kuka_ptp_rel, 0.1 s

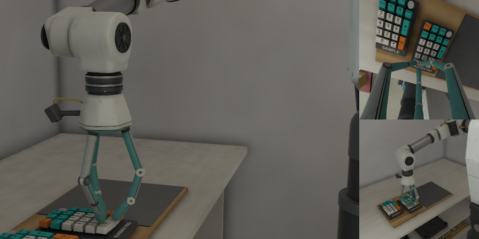R joints 84 19 -106 94 -99 72 3, 435 37 61, 0 0 -100, -27 -96 0, 14, tips 0 -13 200, 11 6 199, -13 7 200. Torso joints 396. Base. Camera 138 891 399, 20 -96 -20, -98 -20 1

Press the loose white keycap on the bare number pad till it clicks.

GRIP(16.8)
SET_thumb({thumb_x 0.0, thumb_y -2.7, thumb_z 0.0})
SET_index({index_x 2.4, index_y 1.5, index_z 1.0})
SET_middle({middle_x -2.3, middle_y 2.1, middle_z 0.0})
